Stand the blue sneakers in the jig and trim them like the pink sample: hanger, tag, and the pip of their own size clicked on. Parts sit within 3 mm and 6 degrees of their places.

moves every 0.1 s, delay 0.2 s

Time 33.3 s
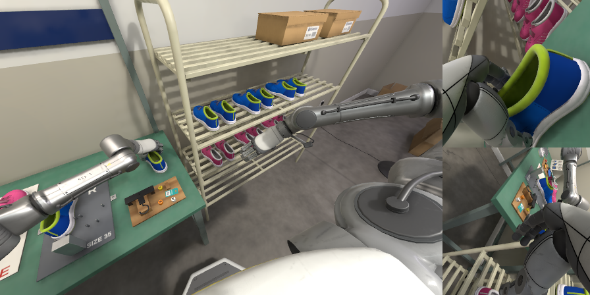C545 R539613358476590538415499448070t512508634i525594636m506594636r489594631e635524313 L415641380470591530430500429060t512487634i525412635m507411635r489411631e375586269

Lt501481498i499510499m500507499
Lt502468493i499517497m500511498r500504499
Lt503465491i499519496m500510498r500505499
Lt503464490i498522495m499513497r500506499
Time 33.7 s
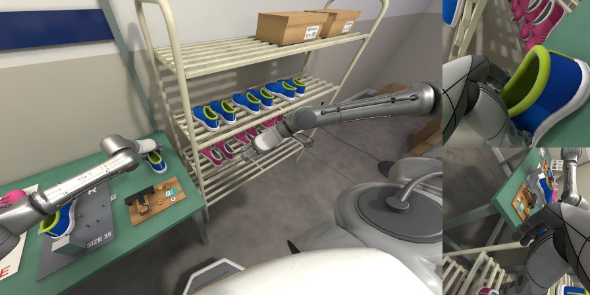C545 R539613358476590538415499448070t512508634i525594636m506594636r489594631e635524313 L415641380470591530430500429055t513485634i525415636m507412635r489415631e375586269

Lt503465491i498522496
Lt502467491m500513498r500506499
Lt502467491m500511498
Lt502467491
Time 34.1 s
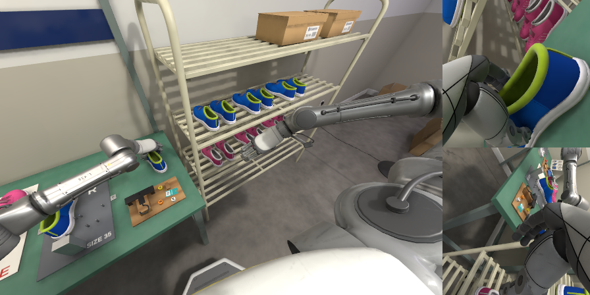C545 R539613358476590538415499448070t512508634i525594636m506594636r489594631e635524313 L415641380470591530430500429048t514480634i524417635m506415635r489418631e375586269

Lt502466491r500505500
Lt502466491
L499498499t502466491
Lt502467490r500505499
Lt501467490r500506499
Lt501467490
Lt501467491
Lt501467491
L499493498t501467491
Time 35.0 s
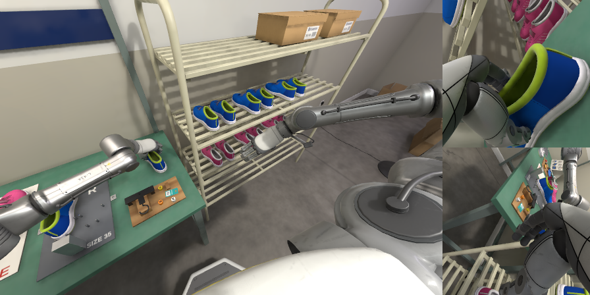C545 R539613358476590538415499448070t512508634i525594636m506594636r489594631e635524313 L415641380470591530430500429047t514480634i525418635m507416635r489419631e375586269

L499484498t501467491
L498473496t501467491e492482502
L495463492t500467491
L487461483500501500500t500467491
L479465474500503500500t500467491
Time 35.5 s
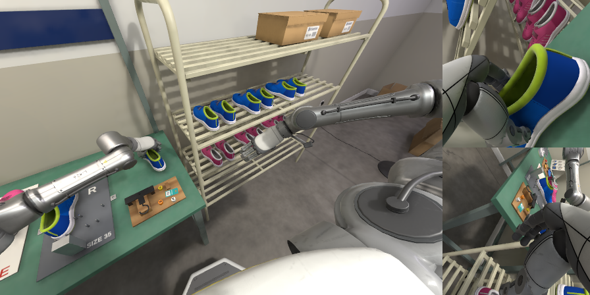C545 R539613358476590538415499448070t512508634i525594636m506594636r489594631e636524313 L414635379470591530430500429047t514480634i525418635m507416635r489419631e373582268

L472476466500504500500t500467491
L468487461500504500500t500467491
L466495458499504500500t500467491
L465499457499505500500t500467491
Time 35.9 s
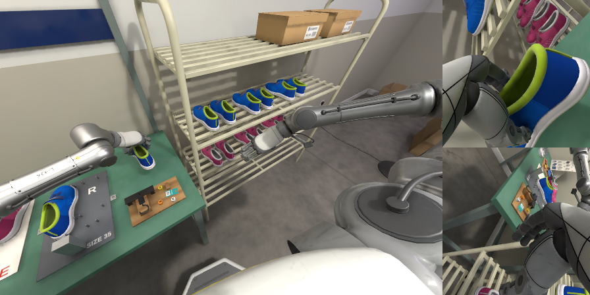C545 R539613358476590538415499448070t512508634i525594636m506594636r489594631e635524313 L407622370471590531427500431047t514480634i525418635m507416635r489419631e364572260

L465499457500505500500t500467491
L465499457500505500500t499467491
L465500457499504500500t499467491
L465500457499504500500t499467491
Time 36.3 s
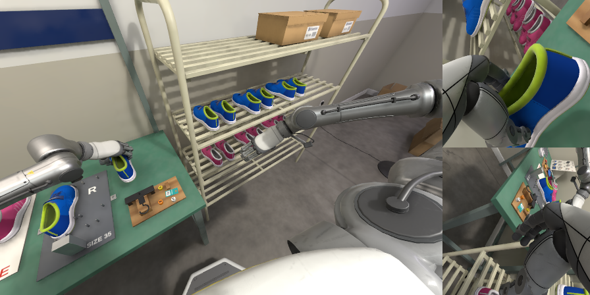C545 R539613358476590538415499448070t512508634i525594636m506594636r489594631e636524313 L393621353473590533423500436047t514480634i525418635m507416635r489419631e355564241

L464500457499504500500t499467491
L465499457500505500500t499467491
L467504460500504500500t499467491
L473513466500503500500t499467491
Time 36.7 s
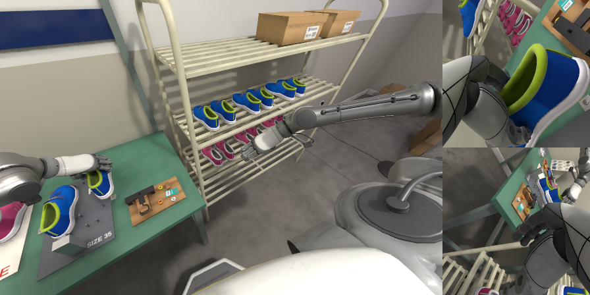C545 R539613358476590538415499448070t512508634i525594636m506594636r489594631e636524313 L377621334475591534419500442047t514480634i525418635m507416635r489419631e351550219

L481520476499502500500t499467491
L490521488t498467491
L497515496t498467491
L500507499t498467491
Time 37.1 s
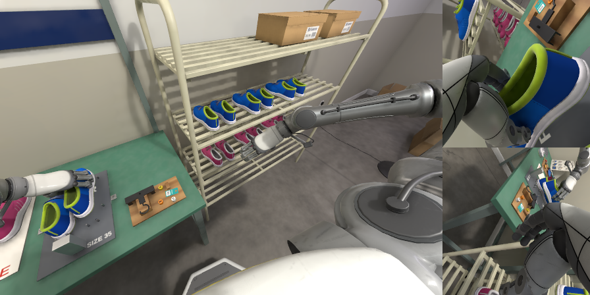C544 R539613358476590538415499448070t512508634i525594636m506594636r489594631e636524314 L368626323477590536416500445047t513480634i525418635m507416635r489419631e351547212

Lt498467491
Lt498467491
Lt498467491
Lt498467491
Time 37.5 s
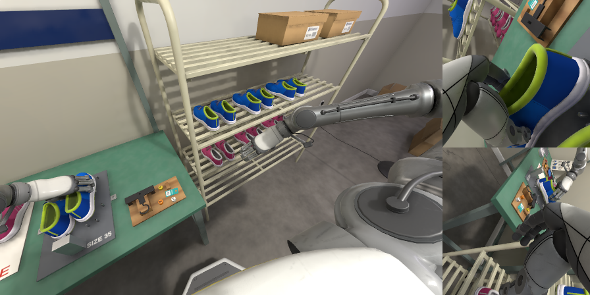C545 R539613358476590538415499448070t512508634i525594636m506594636r489594631e636524313 L367630322477591535416500446047t513480634i525418635m507416635r489419631e351549212

Lt497467491
L501499500t497467491
Lt497467491
Lt497467491i499519496
L501498499t497467491
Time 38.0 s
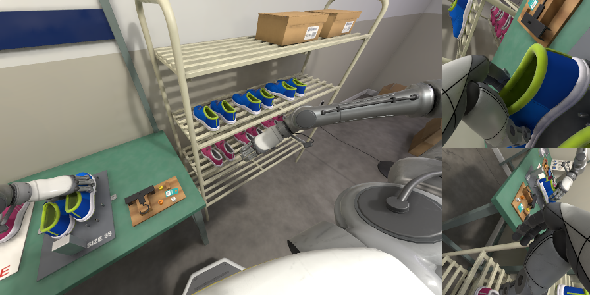C545 R539613358476590538415499448070t512508634i525594636m506594636r489594631e636524313 L367630322477591535416500446047t513481634i525418635m507416635r489419631e351549212

Lt497467491
L501499499t497467491
L502503500501501500500t497467491e500502506
L503508502t496467491e500506506
L503510502t496467490e500508506
L502512500501500501500t496467490e500508505
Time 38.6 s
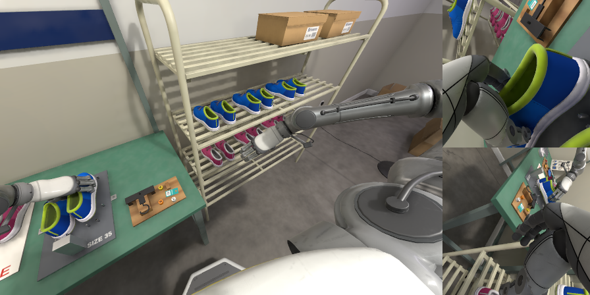C545 R539613358476590538415499448070t512508634i525594636m506594636r489594631e636525313 L367632323477591536416500446047t513481634i525418635m507416635r489419631e351550213

L500510499t496467491
L500509498t496467491
L501508498t496467490
L502506498t496467490
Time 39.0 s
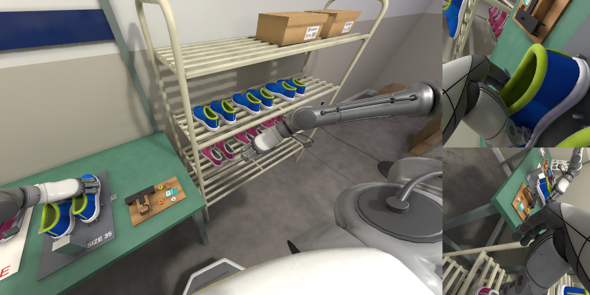C545 R539613358476590538415499448070t512508634i525594636m506594636r489594631e636524313 L368636323477590537416500446047t513481634i525418635m507416635r489419631e351552214

L501503499t496467490
L501500499t496467490
Lt495467491
Lt495467491
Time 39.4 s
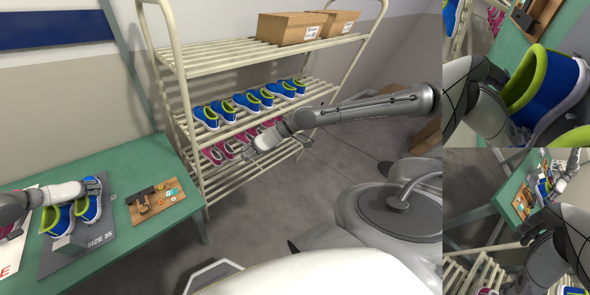C545 R539613358476590538415499448070t512508634i525594636m506594636r489594631e636524313 L368639323477590537416500446047t514481634i525418635m507416635r489419631e351554214

Lt496475494i499515497m500507498r500504499
Lt498491499i500505500m500502500r500501500
Lt500501500i500499500m500499500r500499500
hold
Li500499500m500499500r500499500
Lt500499500r500499500
Lt500500499i500498500m500497500r500497500
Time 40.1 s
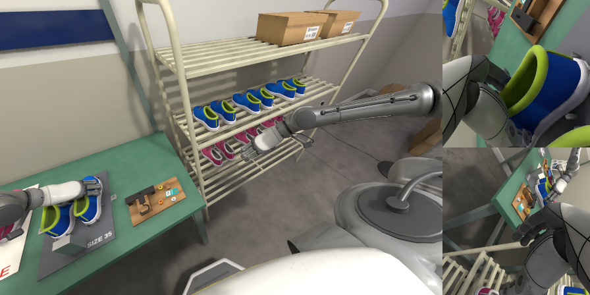C545 R539613358476590538415499448070t512508634i525594636m506594636r489594631e636524313 L368639323477590537416500446053t513484634i525416636m507415635r489417631e351554214

Lt499505499i500494499m500494499r500493500
Lt499508499i499490499m500491499r500491500
Lt499508500m500493500r500492500
Lt499503500i500497500m500497500
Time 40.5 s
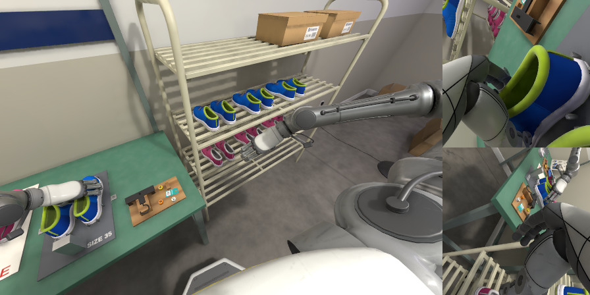C545 R539613358476590538415499448070t512508634i525594636m506594636r489594631e636524313 L368639323477590537416500446061t512488633i525411635m507409635r489412631e351554214

L500500499t500500501m500501501
Lm500502500
hold
L501499499
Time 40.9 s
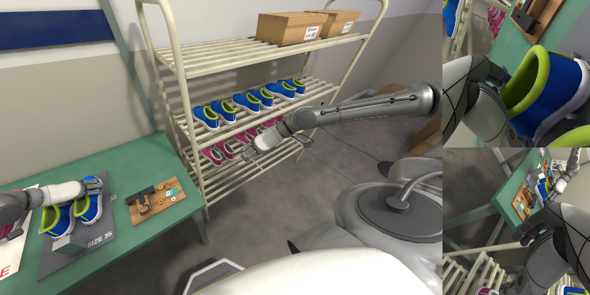C545 R539613358476590538415499448070t512508634i525594636m506594636r489594631e636524313 L368639323477590537416500446071t512493634i525406635m507405635r489406631e351554214

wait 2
L500490499
L500480499
L501468499
L501461499
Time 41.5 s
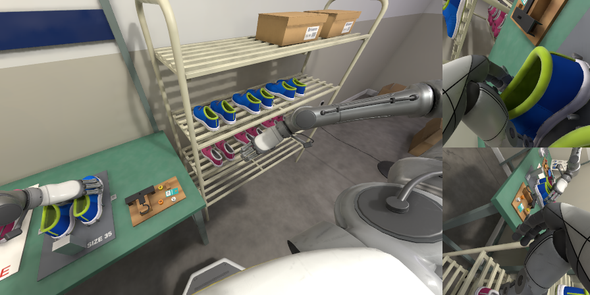C545 R539613358476590538415499448070t512508634i525594636m506594636r489594631e636524313 L368637323477590537416500446070t512492634i525406635m507407635r489406631e351553214

L501457500
L501459499
L500467499
L500477499
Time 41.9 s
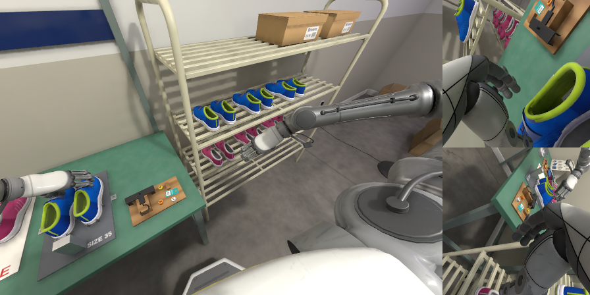C545 R539613358476590538415499448070t512508634i525594636m506594636r489594631e636524314 L368621323476590537416500446070t512492634i525406635m507407635r489406631e351545211

L500487500
hold
hold
hold
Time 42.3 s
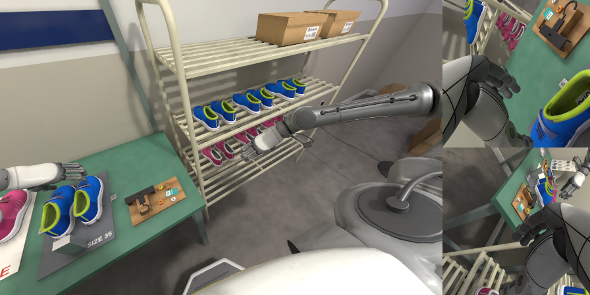C545 R539613358476590538415499448070t512508634i525594636m506594636r489594631e635524314 L368613323477590537416500446070t512492634i525406635m507407635r489406631e352540210

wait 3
L501500498
hold
hold
L500499499
hold
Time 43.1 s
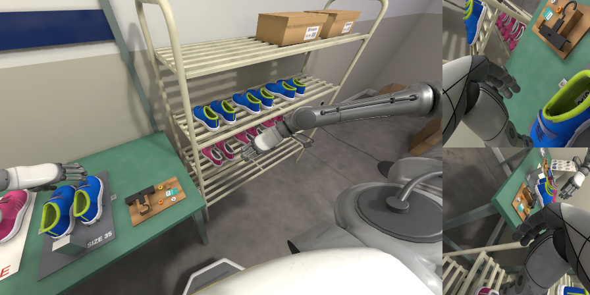C545 R539613358476590538415499448070t512508634i525594636m506594636r489594631e636524314 L368613323477590537416500446070t512492634i525406635m507407635r489406631e352540209

Li499499501m500501500
Lt500504500i498495501m499512498r499507499
Lt498510501i495488501m498536478r499530489
Lt497515500i493485499m499542458r500548463
Lt498513498i494489498m501528456r501538447
Lt499507498r502516456
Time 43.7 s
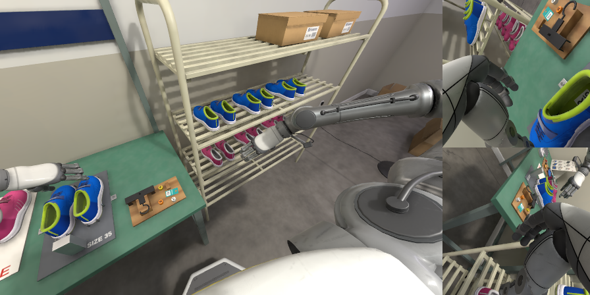C545 R539613358476590538415499448070t512508634i525594636m506594636r489594631e636524314 L368613323477590537416500446069t510500635i521395636m505436620r488429624e352540209

Lm501503490
Lm501500494
hold
L505500499499500499500t501495501i500503501
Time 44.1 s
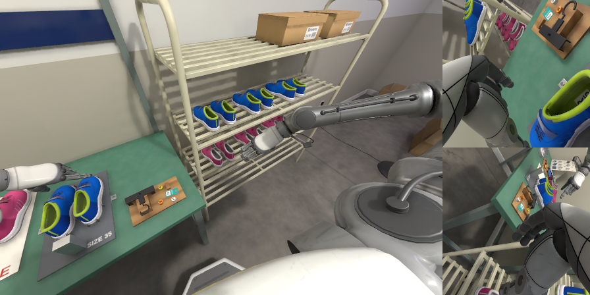C545 R539613358476590538415499448070t512508634i525594636m506594636r489594631e636524314 L368613323477590537416500446073t509510633i517388634m506454584r490457572e352540209

L513501500497500497500t502491501i500507501
L524502501495500496500t502489501i500509501
L536503502493500494500t502490500i500510500
L544504501491500493500t502490498i500509500e499507523
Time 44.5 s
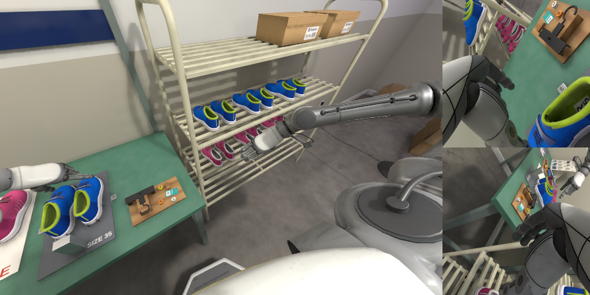C544 R539613358476590538415499448070t512508634i525594636m506594636r489594631e636524314 L371614323479592534416501446063t510503634i517394636m507453581r490457572e352541210

L548505502490500492500t502490495i500510497e499510526
L549505502490500491500t502490492i499510493e499514527
L550506501489500491500t503491490i500510490e500516528
L549510501490500491500t502491493i500509491e502518530
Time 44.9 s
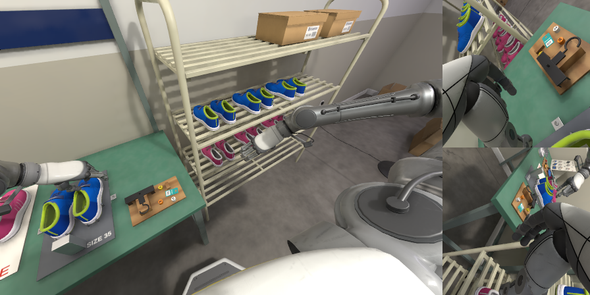C545 R539613358476590538415499448070t512508634i525594636m506594636r489594631e635524313 L390616323488597522416502446042t512489631i517408634m507453581r490457572e351543218

L547515502491500492500t502491497i501509495e503520530
L542520501493500494500t500497501i500499500
L536526500494500495500t500498501i501505498m500500498r500500498
L526525500496500496500t499507502i500502500m500500499r499500500
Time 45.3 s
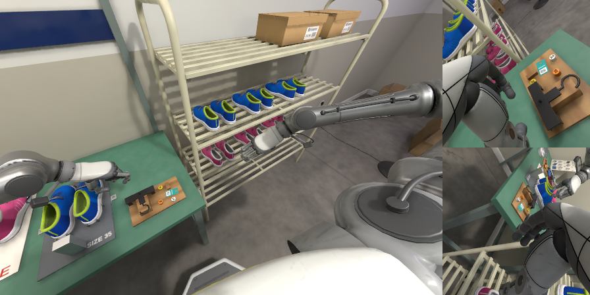C545 R539613358476590538415499448070t512508634i525594636m506594636r489594631e635524313 L410621324500600508416504445024t515477623i517421624m507453581r490457572e352551229

L517521499t500503499
L509512499t500499498i500502500m500500501r500500501
L503505499i500503500
Lt500497499
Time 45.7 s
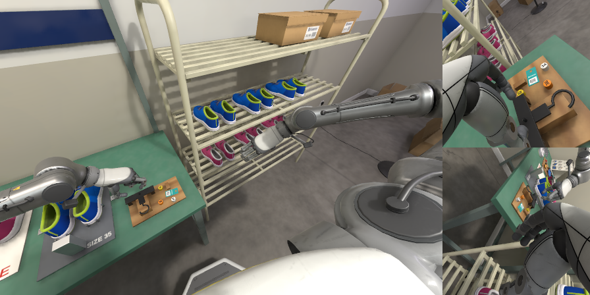C545 R539613358476590538415499448070t512508634i525594636m506594636r489594631e635524313 L420631324504600502417505445027t514481623i517422624m507453579r489457571e353560237

Lt500497500
L500499499t501490498i502509497m500500498r500500498
L501503497t500498500i500500499m499500500r500499500
L503511495t500499501i499497501m500500501r500500501
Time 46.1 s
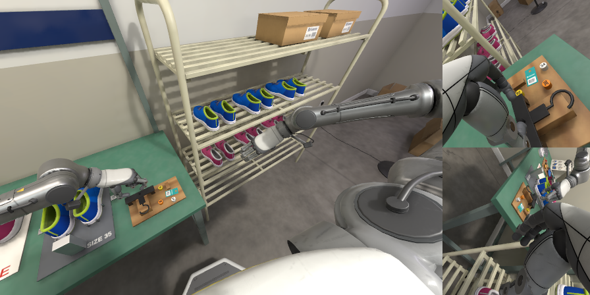C545 R539613358476590538415499448070t512508634i525594636m506594636r489594631e635524313 L420632324504600503417505445021t515476622i517425624m507453580r489457571e354561237

L504517494500501500500t500502501m500500501r500500501
L504519494
L502517496
L502513498
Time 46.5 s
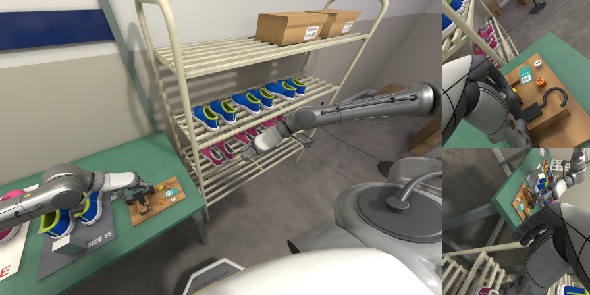C545 R539613358476590538415499448070t512508634i525594636m506594636r489594631e635524313 L422638322504600502416505446019t516474622i517424624m507453580r489456572e354565237

L501508499
hold
hold
Lt500498500i500502500
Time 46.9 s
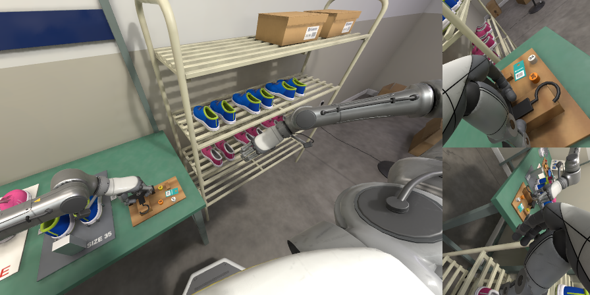C545 R539613358476590538415499448070t512508634i525594636m506594636r489594631e635524313 L422642322504600502416505446019t516474622i517424624m507453580r489456572e355567237

Lt501495500i501506500
Lt501495500
Lt501495500i501506500
Lt501495500i501506500
Lt501495500i501506500
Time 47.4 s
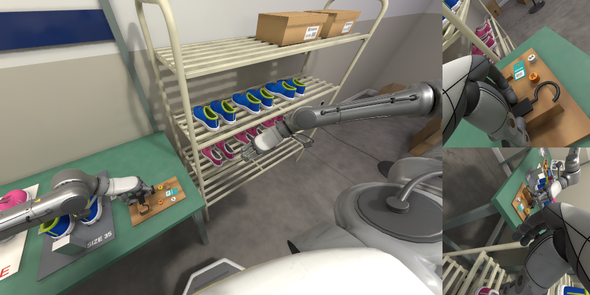C545 R539613358476590538415499448070t512508634i525594636m506594636r489594631e635524313 L422642322504600503416505446013t516470622i518429624m507453580r489456572e355567237

Lt501495500i501506500
L500500499t500498499i500503498
Lt500495498i500505497m500500498r500500498
Lm500500496r500500497
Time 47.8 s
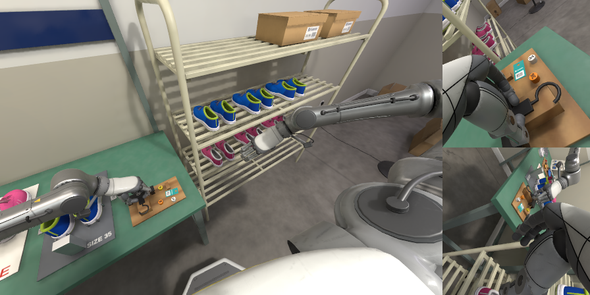C545 R539613358476590538415499448070t512508634i525594636m506594636r489594631e635524313 L422642322504600503416505446006t517466623i519434625m507453580r489456572e355567237

Lt501494498i501505498r500500497
Lt501493498i501506498m500500497r500500497
Lt501492498m500500497r500500497
Lt501491498i501508497m500500497r500500497
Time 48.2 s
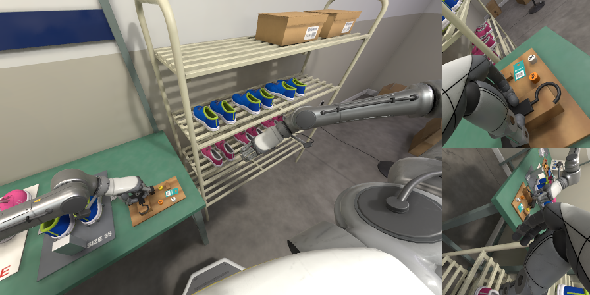C545 R539613358476590538415499448070t512508634i525594636m506594636r489594631e635524313 L422642322504600503416505446006t517466622i519434624m507453577r489456569e355567237

Lt501491497m500500497r500500497
Lt501491497m500500497r500499497
L500498499
L500495499t501491497m500500497r500499497
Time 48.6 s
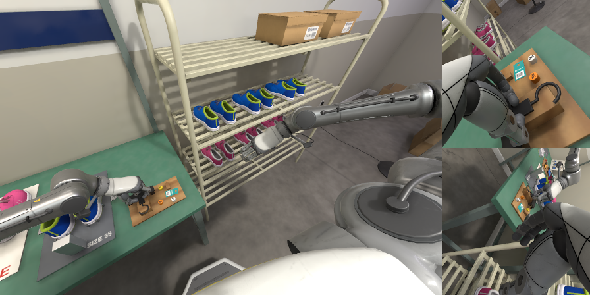C545 R539613358476590538415499448070t512508634i525594636m506594636r489594631e635524313 L422642322504600503416505446006t517466623i518434624m507453573r489456565e355567237

L500488499
L499479498
L491470493t501491497m500499499r500498499
L483464488
